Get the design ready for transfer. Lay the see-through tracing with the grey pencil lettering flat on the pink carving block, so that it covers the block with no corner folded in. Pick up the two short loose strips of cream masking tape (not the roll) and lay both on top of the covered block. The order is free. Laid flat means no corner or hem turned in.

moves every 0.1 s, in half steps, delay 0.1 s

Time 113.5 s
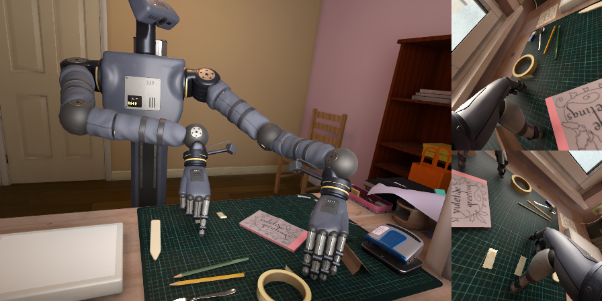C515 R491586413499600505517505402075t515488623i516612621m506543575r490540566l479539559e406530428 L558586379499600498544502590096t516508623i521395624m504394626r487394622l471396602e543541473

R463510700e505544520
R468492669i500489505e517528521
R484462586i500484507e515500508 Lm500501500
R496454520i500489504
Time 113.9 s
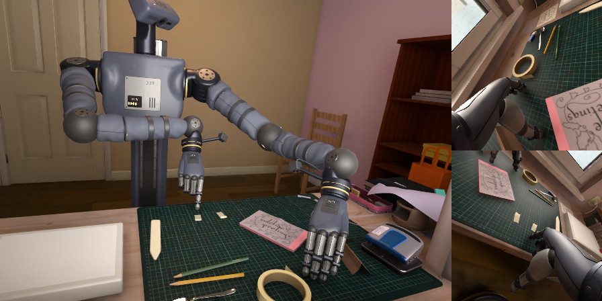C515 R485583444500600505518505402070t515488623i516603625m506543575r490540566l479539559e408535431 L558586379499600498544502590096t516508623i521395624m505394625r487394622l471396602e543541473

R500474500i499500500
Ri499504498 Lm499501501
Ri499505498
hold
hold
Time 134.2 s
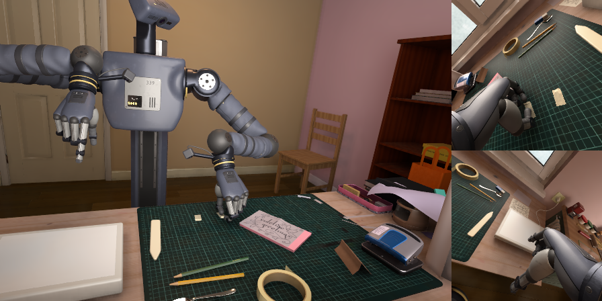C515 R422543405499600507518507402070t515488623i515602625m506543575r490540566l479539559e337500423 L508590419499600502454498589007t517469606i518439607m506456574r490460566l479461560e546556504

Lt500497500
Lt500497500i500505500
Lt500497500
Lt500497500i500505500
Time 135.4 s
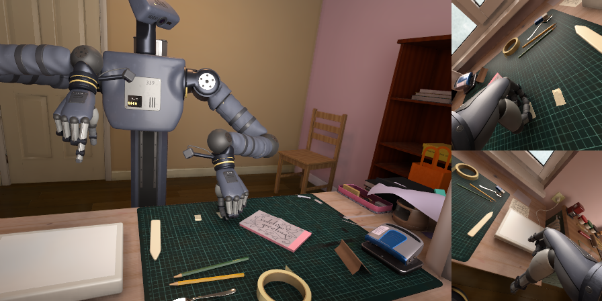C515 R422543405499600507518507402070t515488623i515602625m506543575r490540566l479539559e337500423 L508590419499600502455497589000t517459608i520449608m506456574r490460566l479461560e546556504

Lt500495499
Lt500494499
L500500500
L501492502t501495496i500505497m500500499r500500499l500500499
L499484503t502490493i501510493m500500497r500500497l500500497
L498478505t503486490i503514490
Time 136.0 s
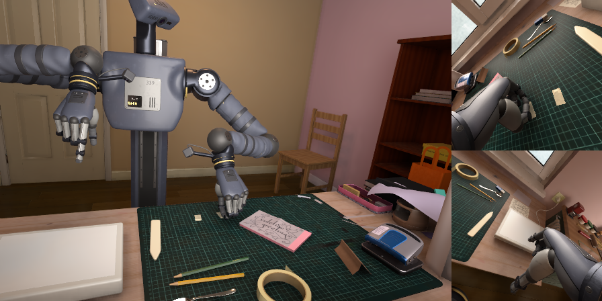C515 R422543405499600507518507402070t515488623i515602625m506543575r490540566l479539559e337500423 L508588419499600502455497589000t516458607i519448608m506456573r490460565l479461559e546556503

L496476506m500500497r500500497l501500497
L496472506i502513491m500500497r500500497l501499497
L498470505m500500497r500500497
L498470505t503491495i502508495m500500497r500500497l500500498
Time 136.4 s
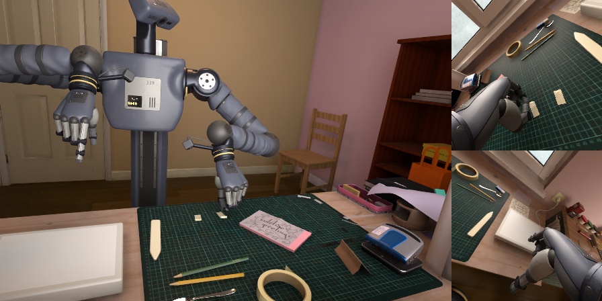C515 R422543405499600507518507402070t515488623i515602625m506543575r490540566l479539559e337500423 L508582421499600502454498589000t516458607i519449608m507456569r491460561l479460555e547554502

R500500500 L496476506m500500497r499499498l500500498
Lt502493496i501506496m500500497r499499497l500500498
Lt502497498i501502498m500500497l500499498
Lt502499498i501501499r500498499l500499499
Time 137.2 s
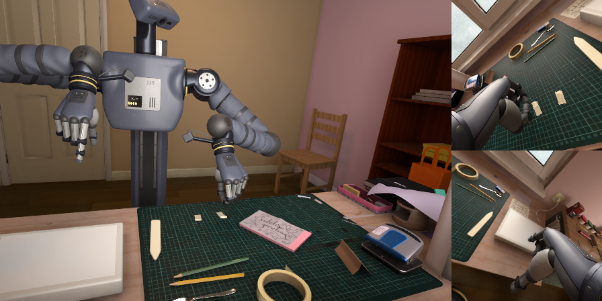C515 R422543405499600507518507402070t515488623i515602625m506543575r490540566l479539559e337500423 L507579421499600502454497589000t517459606i520448608m507456567r490458560l478460554e547554501

L505518491t500511501i499488500m500500506r500502504
L505522491t501513500i499486500r500502504
L505520491t500510501i498491500m500500504r500501503l500500502
L505520491t500504500i499496500r500500502
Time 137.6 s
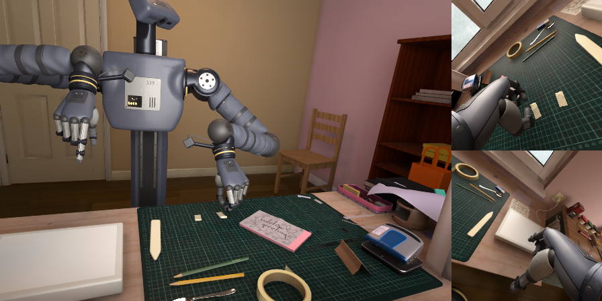C515 R422543405499600507518507402070t515488623i515602625m506543575r490540566l479539559e337500423 L508584419499600502455497589012t517472607i518434608m507456573r490461564l478460556e547555502

L505520493500498500500
L504520494t500500499r500499501l500500501
L502520495i500501500
L503520496t500499500
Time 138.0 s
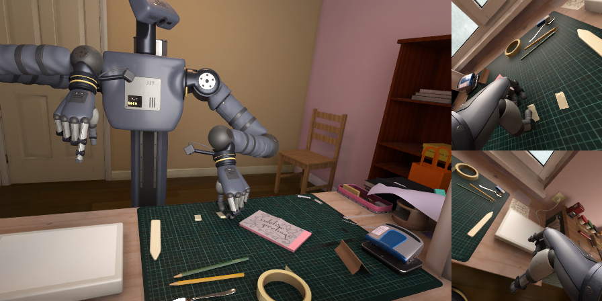C515 R422543405499600507518507402070t515488623i515602625m506543575r490540566l479539559e337500423 L509588418499600503454497589013t517472606i518433608m507456574r490460566l478460558e546556502

L502516499l501500501
hold
Ll501501501
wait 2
Lt500495500i500505501
hold
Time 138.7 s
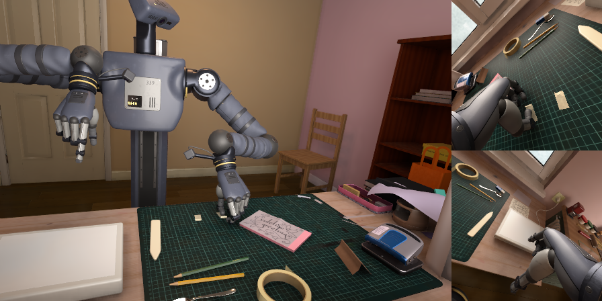C515 R422543405499600507518507402070t515488623i515602625m506543575r490540566l479539559e337500423 L509590418499600502454498589011t517471607i518434608m507456574r490460566l479461559e545557503

Li500505500
Li500505500
Li500505500
Lt500498499i500505500
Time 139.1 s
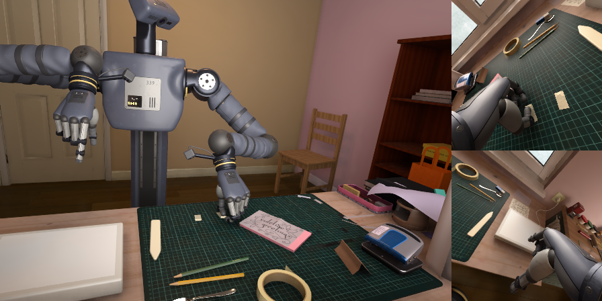C515 R422543405499600507518507402070t515488623i515602625m506543575r490540566l479539559e337500423 L509590418499600502454498589003t517466607i518441608m507456574r490460566l479461559e546557503

Lt500497499i500505500
Lt500497500i500505500
Lt500497500i500504500
Lt500497501i500504500
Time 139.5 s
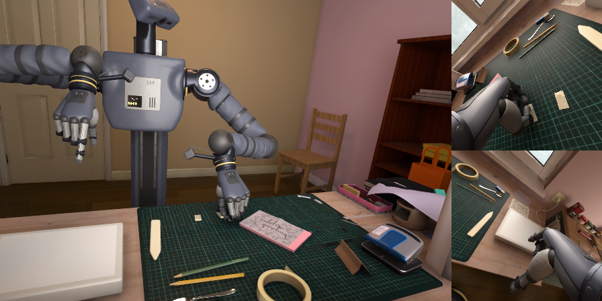C515 R422543405499600507518507402070t515488623i515602625m506543575r490540566l479539559e337500423 L509590418499600502454497589000t517464606i519447608m507456574r490460566l479461559e546557503

Lt500497500i500504499
Lt500496500i501504499
Lt500496500
Lt500501500i500501500
Lt501496497i501505497m500500499r500500499
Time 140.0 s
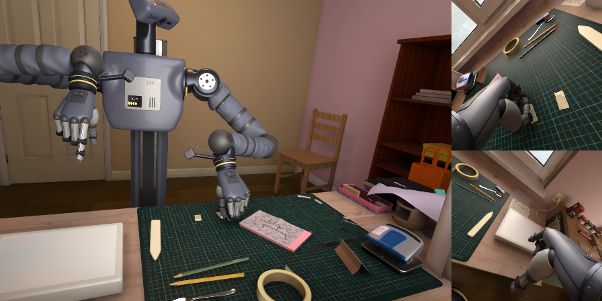C515 R422543405499600507518507402070t515488623i515602625m506543575r490540566l479539559e337500423 L509590418499600502454497589000t517461607i519449608m507456574r490460566l479461559e546556503

Lt501491494i502509494m500500497r500500497l500500497
Lt502487492i503512491
Lm500500497r500500497
Li503512492m500500497r500500497l501499498
Lm500500497l501499498
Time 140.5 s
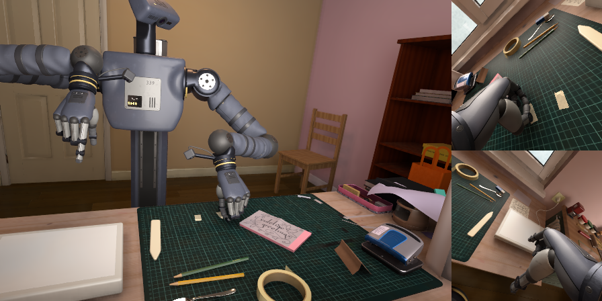C515 R422543405499600507518507402070t515488623i515602625m506543575r490540566l479539559e337500423 L509590418499600502454497589000t518461606i519449608m507456571r490460562l479461556e546557503

Lm500500497r500500497l501499498
Lm500500497l500500498
Lm500500497r500499497l500500498
Lm500500497l500500498
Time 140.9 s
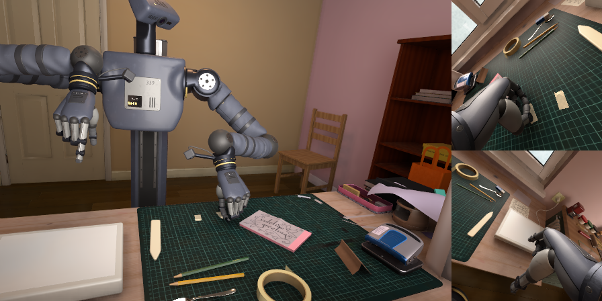C515 R422543405499600507518507402070t515488623i515602625m506543575r490540566l479539559e337500423 L509590418499600502454497589000t518461606i519449608m507456567r490460559l479460553e546557503

Lm500500497r500499498l500499498
L500498500r499499498
L498492501m500499498
L499482503r499499499
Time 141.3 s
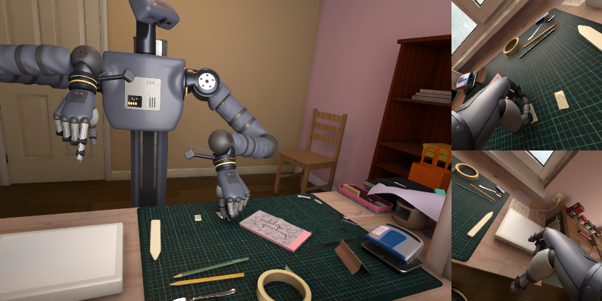C515 R422543405499600507518507402070t515488623i515602625m506543575r490540566l479539559e337500423 L509590418499600503454497589000t518461606i519449608m507456563r490458556l478459551e546556503

L497476504r500498499
L497474504
L497472504r500499500e509488491
L498466505
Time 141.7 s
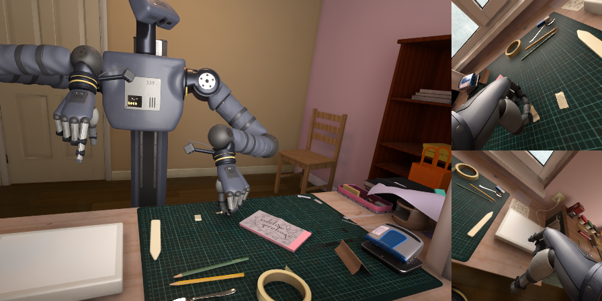C515 R422543405499600507518507402070t515488623i515602625m506543575r490540566l479539559e337500423 L509585419499600502454497589000t518461606i519449608m507455562r490457556l478459551e547555502

L496462506
L498466505
hold
hold
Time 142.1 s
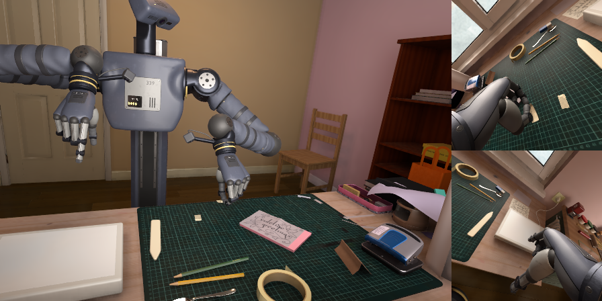C515 R422543405499600507518507402070t515488623i515602625m506543575r490540566l479539559e337500423 L508578420499600502454498589000t518461606i519449608m507455562r490457556l478459551e548553500

hold
hold
L518490491498500501500
L538482482496500500500
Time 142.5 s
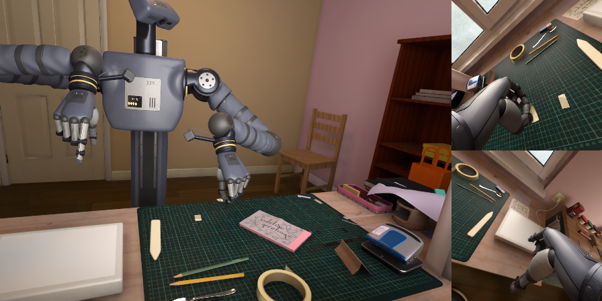C515 R422543405499600507518507402070t515488623i515602625m506543575r490540566l479539559e337500423 L510577419499600502454498589000t518461606i519449608m507455562r490457556l478459551e548552500

L558484474494500496500
L571494468494500496500
L580500464492500497500
L586506461491500495500
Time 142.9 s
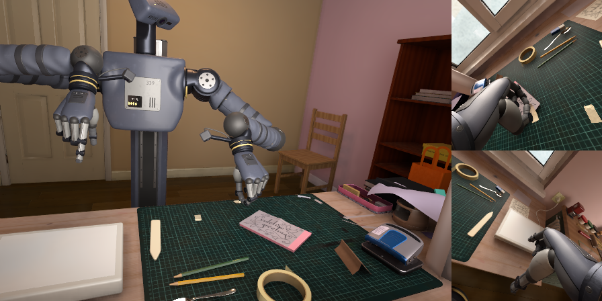C515 R422543405499600507518507402070t515488623i515602625m506543575r490540566l479539559e337500423 L525575412501600497454503589000t518461606i519449608m507455562r490457556l478459551e552547504

L584512462491500495500
L577516465491500495500
L566520470492500497500
L555524476494500496500
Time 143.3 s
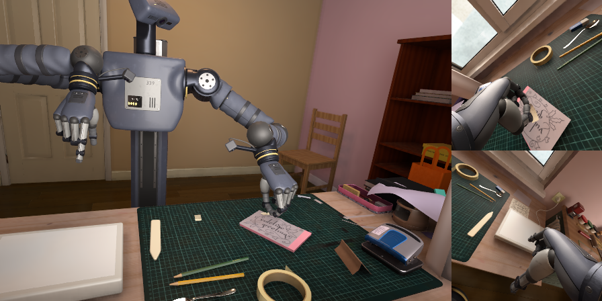C515 R422543405499600507518507402070t515488623i515602625m506543575r490540566l479539559e337500423 L542579404503600492454509588000t518461606i519449608m507455562r490457556l478459551e554545506

L539528484
L522532490
L509532496
L502528499
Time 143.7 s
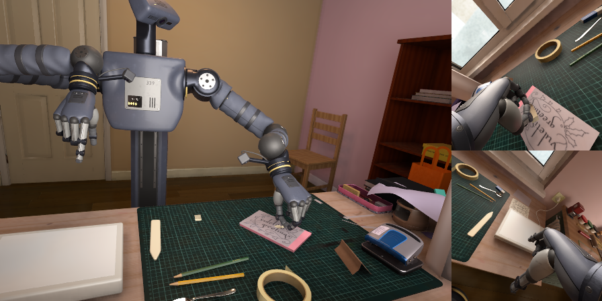C515 R422543405499600507518507402070t515488623i515602625m506543575r490540566l479539559e337500423 L548585401505599490454511588000t518461606i519449608m507455562r490457556l478459551e553547506

L500520500
L500514500
hold
hold
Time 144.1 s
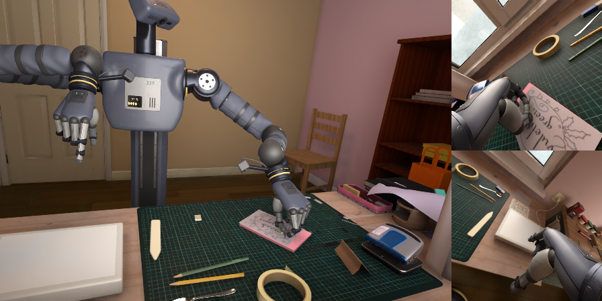C515 R422543405499600507518507402070t515488623i515602625m506543575r490540566l479539559e337500423 L548588401505599490454511588000t518461606i519449608m507455562r490457556l478459551e552548507

hold
L500498500
L500494500
L507494492500502500500
L515496486500504500500
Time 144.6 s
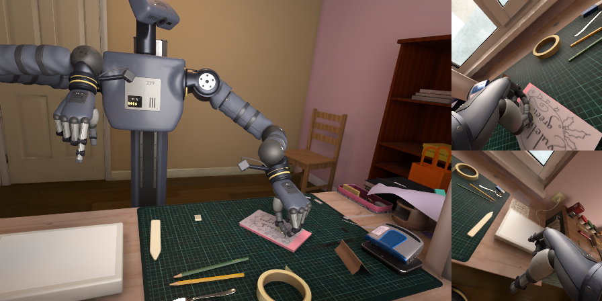C515 R422543405499600507518507402070t515488623i515602625m506543575r490540566l479539559e337500423 L548588400505599490455511589000t518461606i519449608m507455562r490457556l478459551e553547506

L510504489500504500500
L503508496
L500506500
hold
